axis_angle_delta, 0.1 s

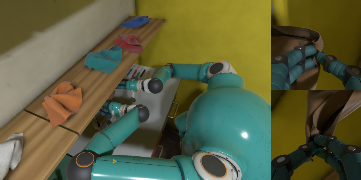R 541 -85 1057, 95 1 -30, 20 70 68, 0, tips 0 -4 146, 12 6 147, -12 4 147. L 543 83 1061, 96 -1 -28, 28 0 96, 0, tips 0 8 144, 12 -6 146, -12 -6 146. Base. Camera 141 428 1659, 34 -61 -71, -91 -42 -7

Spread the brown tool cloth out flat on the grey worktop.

right position: -0.3 -0.1 -2.4; rotation: -0.03 1.00 -0.01 5.2; thumb: 0.0 2.5 -1.6; index: 0.0 -1.9 -1.0; middle: 0.0 -2.0 -1.1
left position: -0.2 0.0 -2.5; rotation: -0.04 1.00 0.00 5.4; thumb: 0.0 -0.3 -0.1; index: 0.0 0.3 -0.1; middle: 0.0 0.3 -0.1
base: 0.0 0.0 0.0
